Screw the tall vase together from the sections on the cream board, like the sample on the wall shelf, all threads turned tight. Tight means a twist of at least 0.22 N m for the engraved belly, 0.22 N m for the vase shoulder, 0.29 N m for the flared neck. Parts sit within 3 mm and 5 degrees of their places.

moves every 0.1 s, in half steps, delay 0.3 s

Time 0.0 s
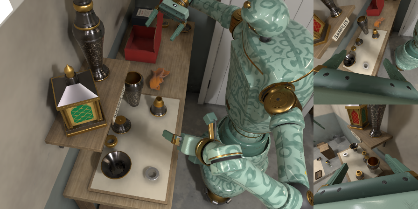C552 R507662469444548432419488558110e545676565 L524673358464564568590543507110e600683314

hold
R502494500 L502494500
R504484501e504486499 L504484501e504482501
R504470501e510474500 L504470501e508466500
R506456501500500502500e512462499 L504456501500500502500e507456503
R504448501e512454497 L504448501e499456504
R500444500e511450495 L502444500e495454505
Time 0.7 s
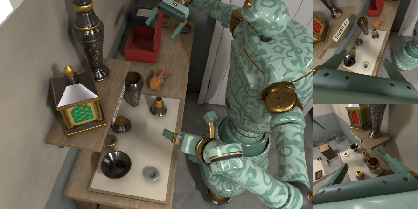C552 R507658469444548432419488558110e545673565 L524669359464564568590543507110e601679314

R500448500e512452497 L500448500e497452505
R502452502e512454497 L500450500e499452504
R502458502e512460499 L500456500e503454503
R500456500e512458497 L500456500e503456503
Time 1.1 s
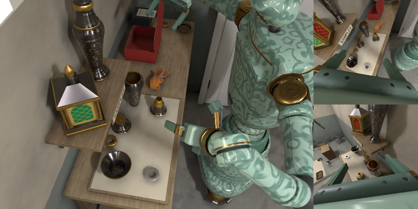C552 R508647469444548432419488558110e548663564 L524658359464563568590544507110e600669315

R500456500e512456499 L500458500e503454503
R500454500e510456500 L500456500e503454503
R500462500e510462500 L500462500e503458503
R500460500e510462498 L500460500e503458503
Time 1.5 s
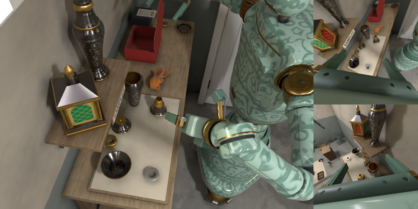C552 R508638469444548432419488558110e550653563 L524649359464563568590544507110e601659316

R498456500e510456498 L500456500e503452503
R498458500e510456500 L500456500e503452503
R498466500e511462502 L500466500e505454503
R498478500e509474502 L498480500e508464500
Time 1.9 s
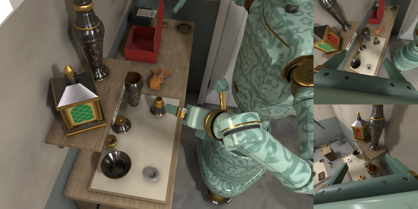C552 R507629468444548432419488558110e552644563 L524640358464563568590544507110e601650317

R500492500500500498500
hold
R500498500
hold
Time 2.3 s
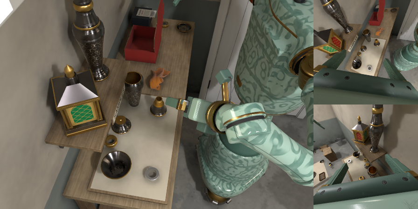C552 R507624468444548432419488558110e554639563 L524635359464563568590544507110e602643317

hold
hold
L500498500 B500504498
L500498500500500498500 B501511495
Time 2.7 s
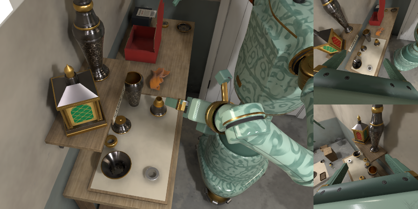C552 R507624468445548432419488558110e554639563 L524635359463563568590544507110e602643317

B502520491
L501502494500500500500 B502527489
B503534486
B504540483
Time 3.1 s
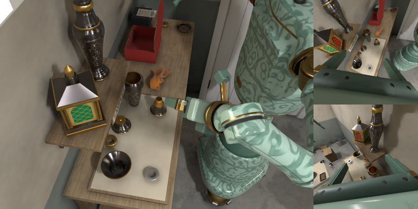C552 R507624467444548433420489559110e555639560 L522635356465564568590543506110e600643313

B504545480
B504550478
B505553477
B506555476
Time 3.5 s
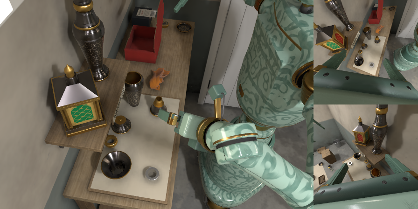C552 R508624456441548436423489563110e560639547 L518635345468564570590543501110e593643298

B506557475
B505557475
B505556476
B505555476
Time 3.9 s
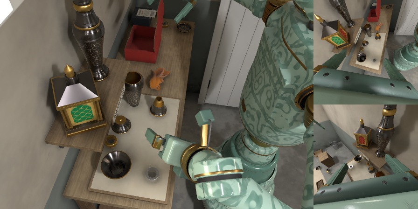C552 R508624443437548440427488567110e565639533 L511635332473564572590543496110e585643283

B505552478
B505548480
B504543482
B503537483
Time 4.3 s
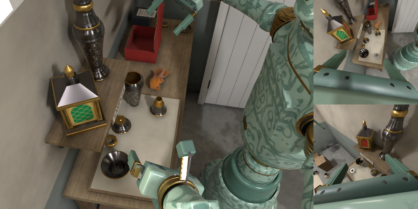C552 R507624426432548445433488573110e572639509 L501635315478564574589543489110e569643259

B502530486
B502523490
B502516494
B501509497
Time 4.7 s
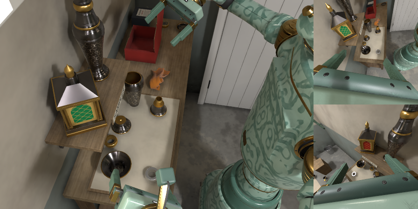C552 R505624417430548448436488576110e574639498 L495635306482564575589543485110e561643248

hold
hold
hold
hold
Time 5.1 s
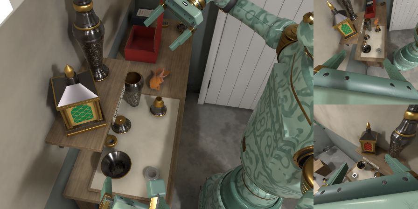C552 R504624413429548449437488577110e575639492 L492635302483564575589543483110e557643242

hold
hold
hold
hold
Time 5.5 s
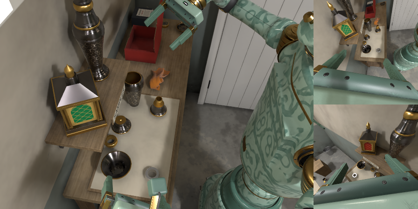C552 R505624413429548449437488577110e575639492 L492635303483564575589543483110e557643242

hold
L499498506502502502500
L499494515505504505500
L499490525508506508500
L500486535511508512500e500500500
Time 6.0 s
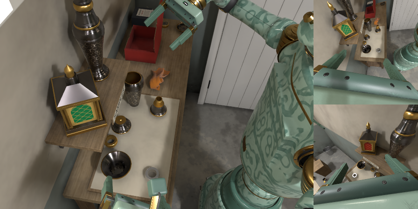C552 R505624413429548449437488577110e575639492 L492635303483564575589543483110e557643242

L499482543516510515500e500500500
L499476551520512516500e497504503
L501470559524514517500e493510506
L502462565531514518500e493510506
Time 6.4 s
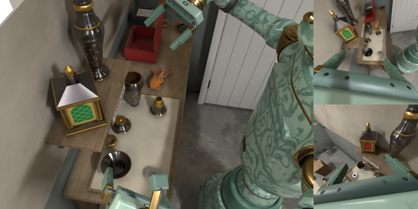C552 R505624413429548449437488577110e575639492 L492633309483557580584551482110e556643243

L505456569535512517500e493512506
L508448570540508516500e490514508
L508442570544506515500e490514508
L509436566550504511500e492514508
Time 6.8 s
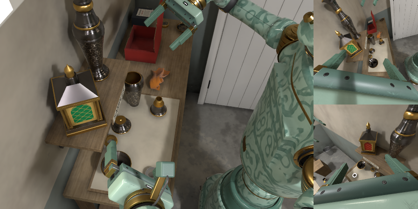C552 R505624413429548449437488577110e575639492 L492628320485542590577562484110e554645244

L505432558552500505500e492514508
L501430551555496498500e490518510
L493434541554492492500e487518513
L482440531554486486500e490518510
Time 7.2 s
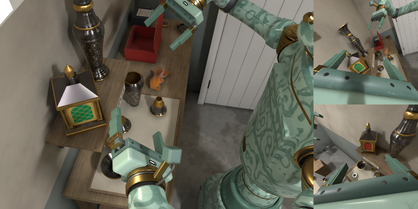C552 R505624413429548449437488577110e575639492 L494614336487506599569572505110e552648246

L472456523550482476500e489518513
L464474514544478470500e490522512
L457496510539476463500e489522515
L449520509531474454500
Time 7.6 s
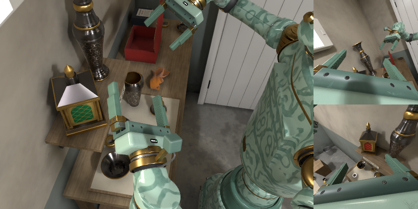C552 R505624413429548449437488577110e575639492 L491601344479469593573558536110e549651249

L447544510521472448500
L453566511513472448500e491522514
L464590512504474444500e491528516
L475612518493478442500e491524516
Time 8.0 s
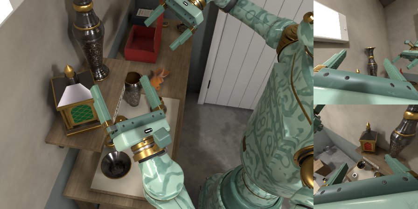C552 R505624413429548449437488577110e575639492 L481602347452458577577523560110e547655251

L490622521485480444500e492516512
L508628519478484446500e493514514
L524630517472490447500e494514512
L538626514469494452500e493514514
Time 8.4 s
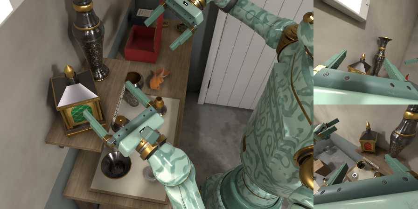C552 R505624413429548449437488577110e575639492 L474622350427482566568493573110e545660255

L548620512466498456500e492514512
L555610506463502461500e494512512
L560596503463506465500e494510512
L561584497467508471500e498512509
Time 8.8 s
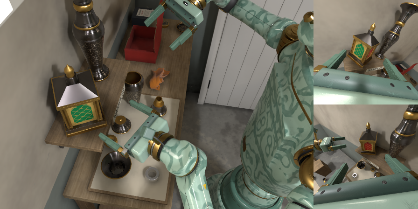C552 R505624413429548449437488577110e575639492 L480649354424523560559486580110e544663257

L556570496468510476500e496510509
L550556495473510481500e496506509
L544544494476508485500e495504507
L535534492481508488500e497504507
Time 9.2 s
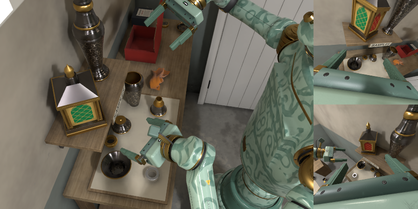C552 R505624413429548449437488577110e575639492 L492669354435554554560493580110e544666259

L527524494486506491500e497504505
L518516496490504494500e498502502
L508506498495502497500e498500502
hold
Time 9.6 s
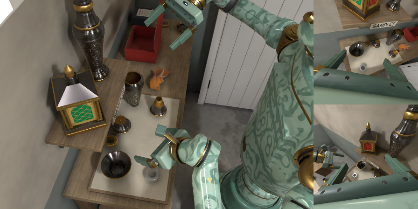C552 R505624413429548449437488577110e575639492 L500678353444568548564499577110e543667260

hold
hold
hold
R507508511 L496506511
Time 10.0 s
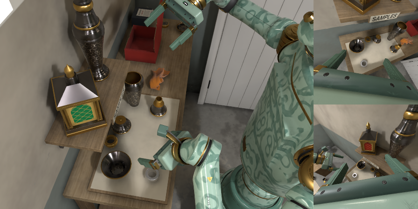C552 R505624413429548449437488577110e575639492 L502679352446571546565500576110e543667261

R513518522 L493516524500500502490
R525536537498498502500 L485532542502500502500
R535554547498494502500 L479542560503500503477
R548574549497486503500 L472554576503500503500
R554588541495480503500 L468562587503500505492
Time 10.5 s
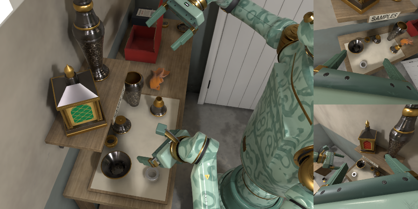C552 R507628417429548449437488577110e580642496 L500683357446570547565500576100e541671265

R557594524487474505500 L467566591503500505500
R554586504479470509500 L467566591505500505500
R541570491471476515500 L465566592505500505500
R524550486463484519500 L465566592505500505500e502538584
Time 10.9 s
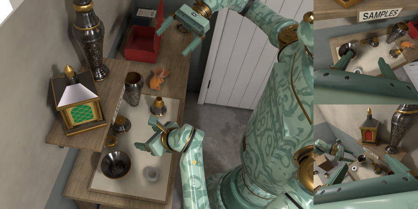C552 R517643425434544440429489570110e598649502 L494694372445568548565500576078e539679277

R499530494460500521500 L465566592503500505500e505532585
R479518505458514524500 L467564589503500505500
R463514519462526521500 L471558580503500505500
R452516533467536516500 L474548567505500505500
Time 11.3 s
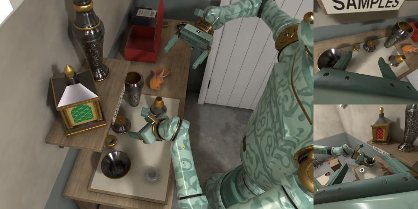C552 R523657423439517422421496561110e618654504 L485710394442565550565500576078e538689299

R445526545476544510500 L480534548
R442538550482550502500 L486520530
R444554554488552494500e476492503 L493510516500500502500
R448568559495552489500
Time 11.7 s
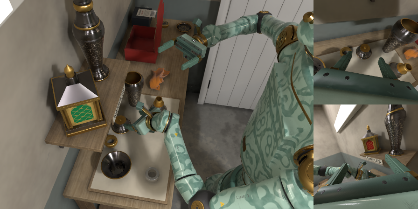C552 R514660430422491438438504578110e620670499 L480720409441562551565500576078e539690313

R457586557503550479500
R467596553508546472500
R478606546512542464500
R488610536514536460500
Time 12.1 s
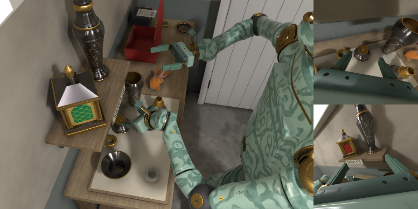C552 R502674442404496472471511595110e614670499 L479722411440562551565500576078e539690315

R497604523514528460500
R504588516512522462500
R505562511508514472500
R505540505506508480500
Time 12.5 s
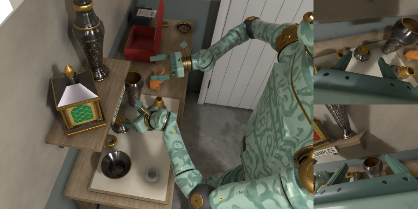C552 R499697450403523498500505600110e608674496 L479722411440562551565500576078e539690315

R504518501
hold
hold
hold
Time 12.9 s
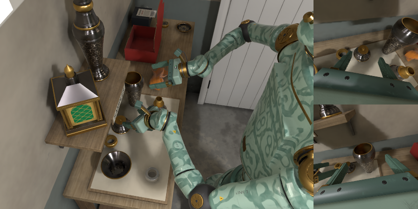C552 R500706451407537507507500600110e605676495 L479722411440562551565500576078e539690315

hold
hold
hold
R500498500
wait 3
R498502498 L498504500
R491508498 L494508501
R483518496 L487516505
R476526495498500500500 L481522508
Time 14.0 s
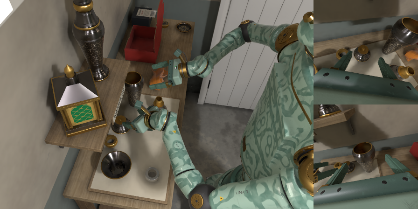C552 R500706451407537507507500600110e605676495 L479722411440562551565500576078e539690315

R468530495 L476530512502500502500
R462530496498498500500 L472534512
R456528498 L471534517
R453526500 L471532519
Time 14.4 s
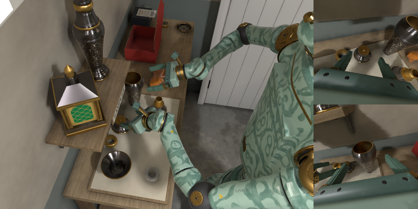C552 R496710451407537506507500600110e602679493 L477725412440562551565500576078e539689317

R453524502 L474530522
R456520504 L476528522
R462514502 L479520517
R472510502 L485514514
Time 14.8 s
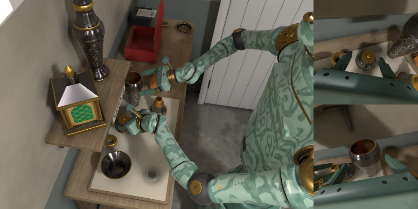C552 R485717450407537505506501600110e595683487 L470733416440561552565499576078e539686327

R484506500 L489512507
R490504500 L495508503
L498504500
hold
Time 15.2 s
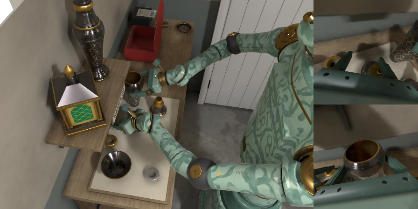C552 R478720451407537505506501600110e590685484 L466738420440561552565499576077e539683335

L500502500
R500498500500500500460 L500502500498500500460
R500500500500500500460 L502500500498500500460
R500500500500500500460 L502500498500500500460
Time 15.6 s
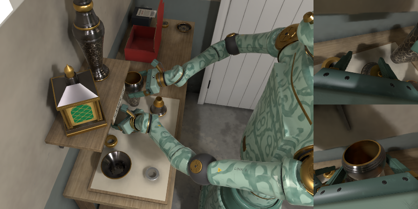C552 R477720451407537505506501600110e589685483 L465738420440561552565499576078e539683336

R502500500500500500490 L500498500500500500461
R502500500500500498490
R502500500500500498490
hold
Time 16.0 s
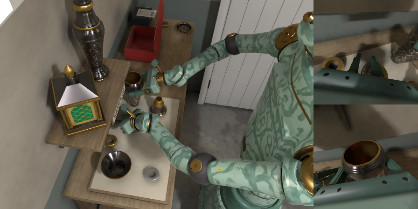C552 R477720451407537505506501600096e589685484 L465739420440561552565499576015e539683337

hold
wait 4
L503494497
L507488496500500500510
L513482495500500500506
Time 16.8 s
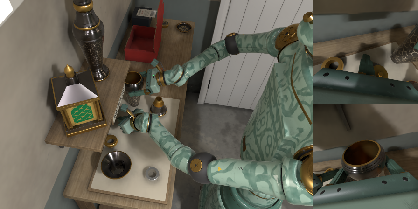C552 R477720451407538505506502600096e589685484 L465738420440561552565500576000e539682337

L519476494500500500508
L527472492498504498500
L537472490497508495532
L547478489494512491500
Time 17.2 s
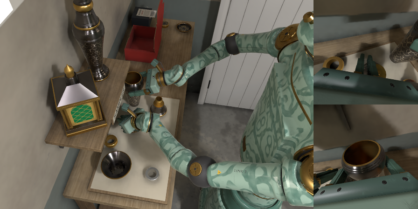C552 R477720451407538505506502600096e589685484 L467736420440561552565500576002e539684332

L553486488492514490522
L553490488490514492500
L547492489492512492509e499504476
L536494494494510493500e501504485
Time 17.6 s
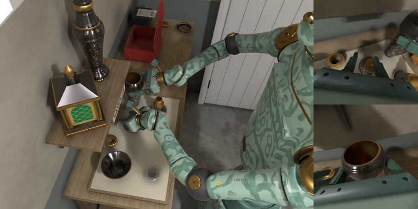C552 R477720451407538505506502600096e589685484 L475730417446565553570499572060e537685323

L522498497495508495500
L510500500
L504498499
hold
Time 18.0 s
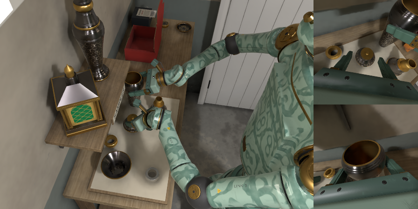C552 R477720451407538505506501600095e589684484 L483729415454570554575500566076e537686319

hold
hold
L499504504
L495508507
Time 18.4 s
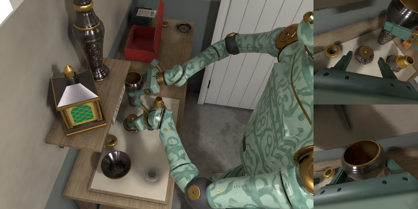C552 R477720451408538505506501600095e589684484 L484729415455571553576500565076e536686319

L490514512
L486522518
L482528522
L482528522
L486524518
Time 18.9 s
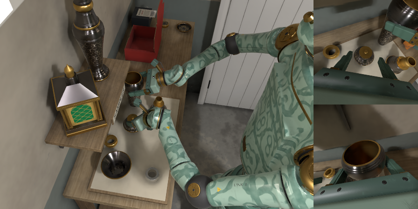C552 R477720451408538505506501600095e589684484 L483731417455571553576500565076e537685323

L489518513
L492510508
L495506505
hold
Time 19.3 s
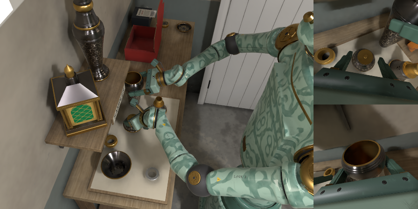C552 R477720451408538505506502600095e589684484 L479737422455571553576499565076e538684330

hold
hold
L502498500502500500460
L500498500502500500460
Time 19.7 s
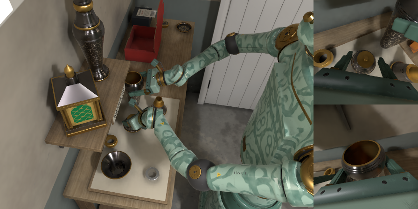C552 R477720451408538505506502600095e589684484 L478739423455571553576500565076e538684332

L500500500500500500460
L500500500498500500460
L502500500500500500490
L502500500500500500490
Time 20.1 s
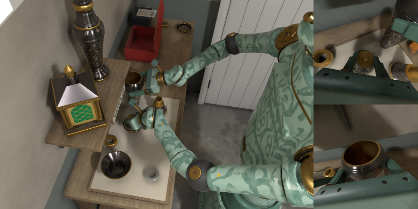C552 R477720451408538505506501600095e589684484 L478739423455571554576499565048e538684332

L500500500500500500490
hold
hold
hold
hold
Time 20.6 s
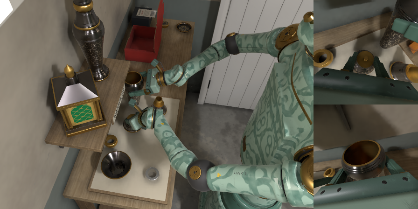C552 R477720451408538505506501600095e589684484 L478739423455571554576499565048e538684332

hold
L500496500
L502492500
L503484497500498500500
L506476492500496500500
L514472482500494500500
L526472470500492502500
L537478455500490502500
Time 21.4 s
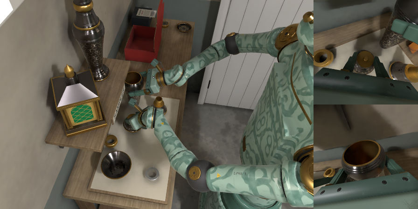C552 R477720451408538505506502600095e589684484 L478737423455571553576499565048e538684331

L547486444502488500500
L552494439502488500500
L554498439500488500500
L554502439500488500500
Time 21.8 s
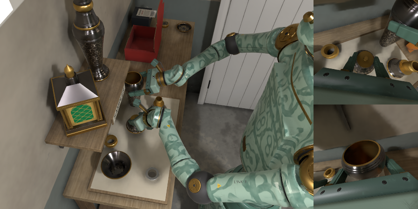C552 R477720451408538505506502600095e589684484 L484732415451571550571500570048e539689318

L554504439500488500500e539536444
L549510444500488502500
L539514454500488502500
R500496500 L526518470500492500500
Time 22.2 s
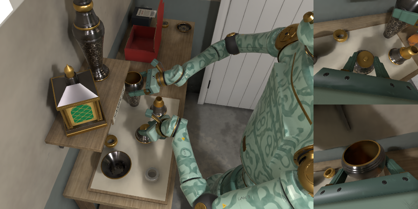C552 R477720451407538505506502600095e589684484 L495732402447571546564499576048e545696305

R500492500 L518520482500494500500
R500482498 L510518490
R502472498 L505514497
R506464488500496502500 L502510500
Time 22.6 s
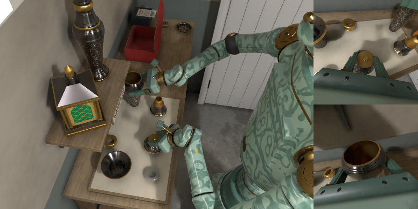C552 R477720451408538505506502600095e589684484 L502736393444571542559499581048e551700299

R511460475500490502500 L502506500500500500540
R519460455500484502500 L502504500500500500540
R523462439500480502500 L502504500500500500540
R530466426500480502500 L502502500500500500524
